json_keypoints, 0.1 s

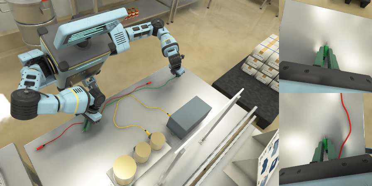R 417 -192 871, 8 -46 -89, -98 -18 1, 13. L 449 567 870, 3 47 -88, 100 -6 0, 13. Base. Camera 927 -357 1767, -44 48 -76, 66 75 9
{"right": {"points": [408.0, -136.9, 977.6, 433.0, -188.8, 871.1, 401.0, -194.7, 871.4]}, "left": {"points": [445.2, 510.4, 976.4, 465.1, 565.8, 870.5, 432.6, 567.6, 870.4]}, "base": [0.0, 0.0, 0.000]}

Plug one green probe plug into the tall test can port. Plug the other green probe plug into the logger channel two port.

{"right": {"points": [407.2, -137.1, 1002.6, 431.1, -188.1, 896.1, 411.8, -193.6, 896.3]}, "left": {"points": [443.7, 505.2, 1008.4, 463.1, 559.2, 902.5, 443.4, 562.4, 902.4]}}
